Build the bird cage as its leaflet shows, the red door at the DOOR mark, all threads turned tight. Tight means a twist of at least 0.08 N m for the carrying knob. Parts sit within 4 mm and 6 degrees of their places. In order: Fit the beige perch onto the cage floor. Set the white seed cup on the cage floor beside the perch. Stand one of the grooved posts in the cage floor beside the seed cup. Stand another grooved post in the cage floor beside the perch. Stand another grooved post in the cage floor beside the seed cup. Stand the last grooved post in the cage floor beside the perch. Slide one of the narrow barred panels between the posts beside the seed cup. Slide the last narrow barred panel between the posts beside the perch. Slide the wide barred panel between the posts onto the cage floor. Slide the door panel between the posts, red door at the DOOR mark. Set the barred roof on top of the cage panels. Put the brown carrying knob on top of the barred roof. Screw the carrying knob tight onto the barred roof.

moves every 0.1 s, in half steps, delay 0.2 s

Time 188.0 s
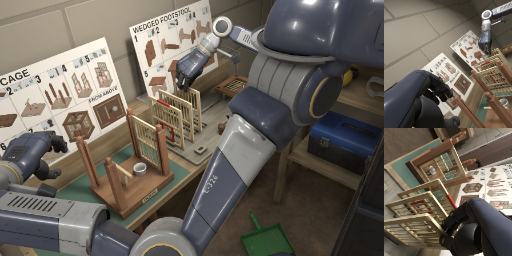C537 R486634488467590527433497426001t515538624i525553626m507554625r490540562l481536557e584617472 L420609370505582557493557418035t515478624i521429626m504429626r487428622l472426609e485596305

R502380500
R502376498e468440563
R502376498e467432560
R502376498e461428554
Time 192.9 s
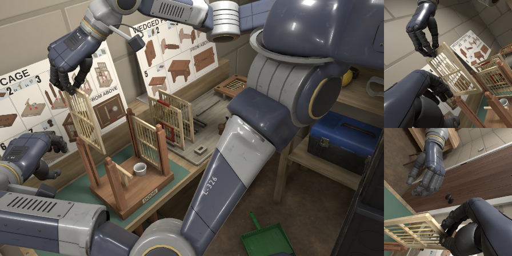C537 R425583403464590526431493428001t515538624i525553626m507554625r490540562l481536557e516568454 L420609370505582557493557418035t515478624i521429626m504429626r487428622l472426609e485597305

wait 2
R504500500
R504502500
R504506502
R504508502
R506510501
R506510501
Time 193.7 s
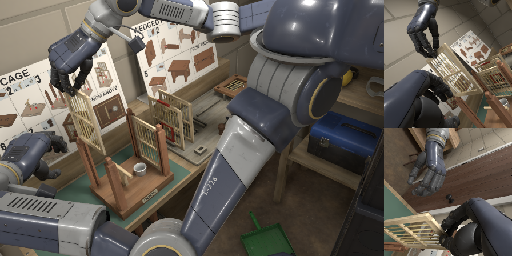C537 R425584403464590526431493428001t515538624i525553626m507554625r490540562l481536557e516569454 L420609370505582557493557418035t515478624i521429626m504429626r487428622l472426609e485597305

R504510500
R504510502
R504510500
R504508500
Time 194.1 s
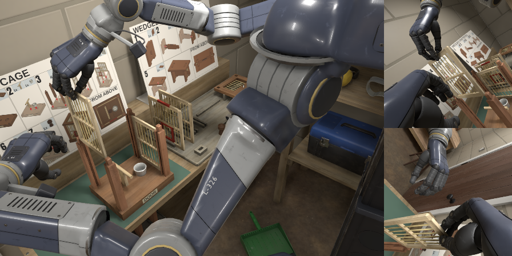C537 R425586403464590526431493428001t515538624i525553626m507554625r490540562l481536557e517570454 L420609370505582557493557418035t515478624i521429626m504429626r487428622l472426609e485597305

R504508500
R504510502
R504510502
R504510500
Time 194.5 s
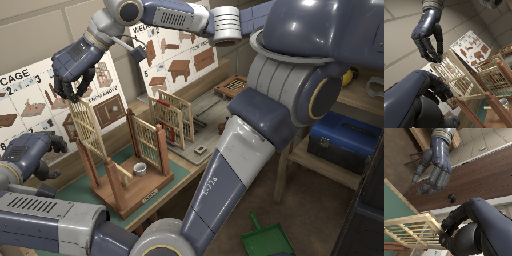C537 R425589403464590526431493428001t515538624i525553626m507554625r490540562l481536557e517572454 L420609370505582557493557418035t515478624i521429626m504429626r487428622l472426609e485597305

R504510500
R504508500
R504504500
R504502500
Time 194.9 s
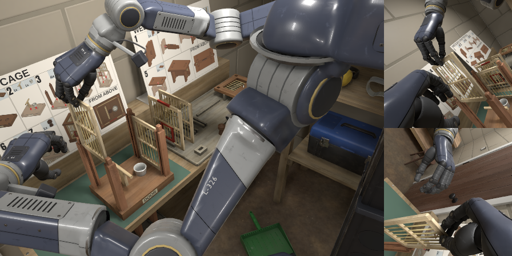C537 R425591403464590526431493428001t515538624i525553626m507554625r490540562l481536557e518573454 L420609370505582557493557418035t515478624i521429626m504429626r487428622l472426609e485597305

hold
hold
hold
R504510500
R504522500
